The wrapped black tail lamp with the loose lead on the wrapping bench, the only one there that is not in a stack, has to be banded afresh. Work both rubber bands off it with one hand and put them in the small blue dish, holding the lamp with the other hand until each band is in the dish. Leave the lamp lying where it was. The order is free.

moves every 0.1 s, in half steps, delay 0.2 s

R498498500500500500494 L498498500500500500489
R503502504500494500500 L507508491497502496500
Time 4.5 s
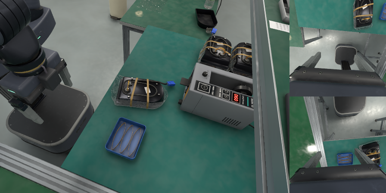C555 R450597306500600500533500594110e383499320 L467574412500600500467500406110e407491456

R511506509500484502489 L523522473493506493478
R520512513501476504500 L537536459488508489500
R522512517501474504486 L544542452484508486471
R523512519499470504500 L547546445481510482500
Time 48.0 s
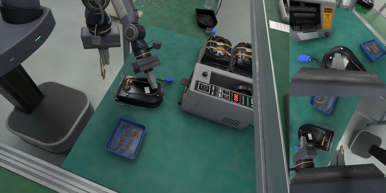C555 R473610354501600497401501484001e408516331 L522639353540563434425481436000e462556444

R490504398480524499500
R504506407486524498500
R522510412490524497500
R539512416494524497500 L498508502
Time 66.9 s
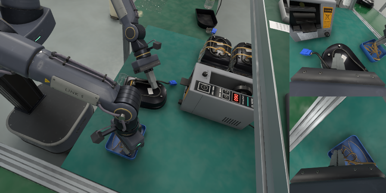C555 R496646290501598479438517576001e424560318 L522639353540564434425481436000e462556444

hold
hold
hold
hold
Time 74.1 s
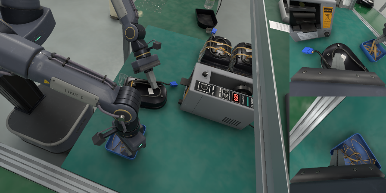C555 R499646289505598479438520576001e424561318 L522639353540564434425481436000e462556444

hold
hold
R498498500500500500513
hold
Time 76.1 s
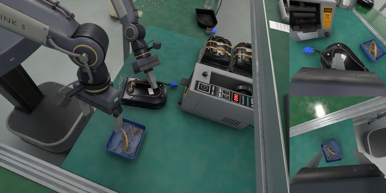C555 R476612302500598479412510547108e408520319 L522639353540564434425481436000e462556444

hold
hold
hold
hold
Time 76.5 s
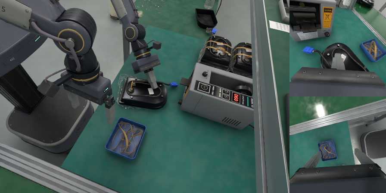C555 R472609304499598479411509544110e403514320 L522639353540564434425481436000e462556444

hold
hold
hold
hold
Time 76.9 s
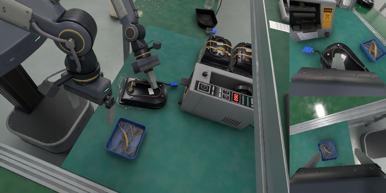C555 R472609304499598479411508545110e403514319 L522639353540564434425481436000e462556444

hold
hold
hold
L498508502
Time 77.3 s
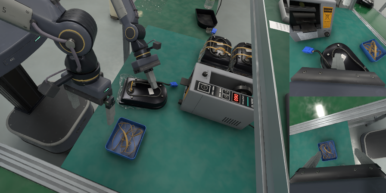C555 R472609304499598479411508545110e403514320 L522639353540563434425480436000e462556444

hold
hold
hold
hold
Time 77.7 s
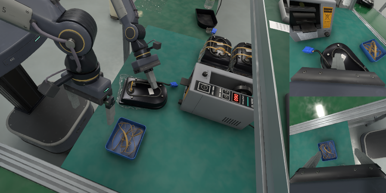C555 R472609304499598479411508545110e403514320 L522639353540564434425481436000e462556444

hold
hold
hold
hold
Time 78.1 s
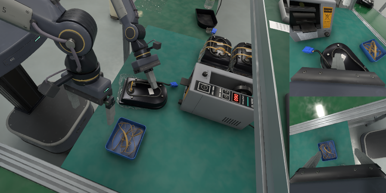C555 R472609304499598479411508545110e403514319 L522639353540563434425480436000e462556444

hold
hold
hold
hold
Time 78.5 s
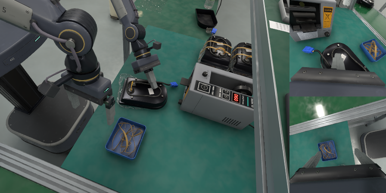C555 R472609304499598479411508545110e403514319 L522639353540563434425480436000e462556444

hold
hold
hold
hold
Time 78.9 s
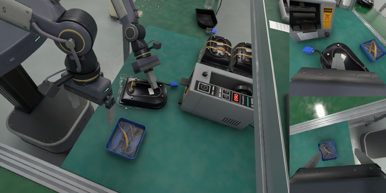C555 R472609304499598479411508545110e403514319 L522639353540563434425480436000e462556444

hold
hold
hold
hold
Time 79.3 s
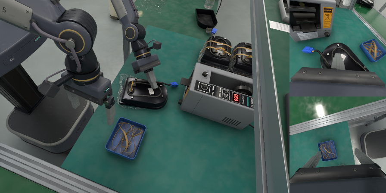C555 R472609304499598479411508545110e403514319 L522639353540564434425481436000e462556444

hold
hold
hold
hold
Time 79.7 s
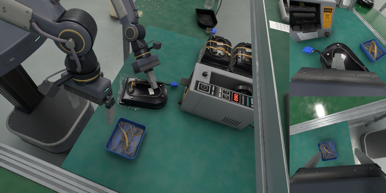C555 R472609304499598479411508545110e403514319 L522639353540563434425481436000e462556444

hold
hold
hold
hold
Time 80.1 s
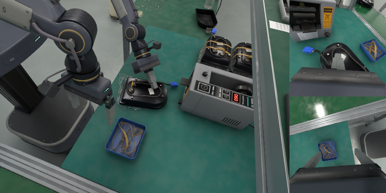C555 R472609304499598479411508545110e403514319 L522639353540563434425481436000e462556444

hold
hold
L498500502
L500486500
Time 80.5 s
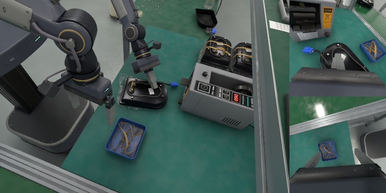C555 R472609304499598479411508545110e403514319 L522639353540563434425480436000e462556444

L500458498
L500428498500500500530
L489416512
L481412527500500500540
